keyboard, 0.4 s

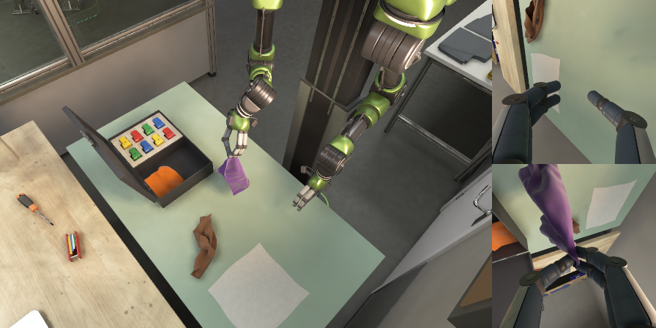R -25 922 655, -20 75 -63, 71 -33 -62, 0, tips 0 -6 144, 12 7 145, -12 7 145. L 243 1107 556, -49 74 -45, 55 67 50, 40, tips 0 29 145, 12 -28 147, -12 -28 147. Base. Camera 2084, 2 83 55, 100 -3 0

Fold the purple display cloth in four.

R> a1 w1 L> a1 w1 x1 B -62 21 -0.1
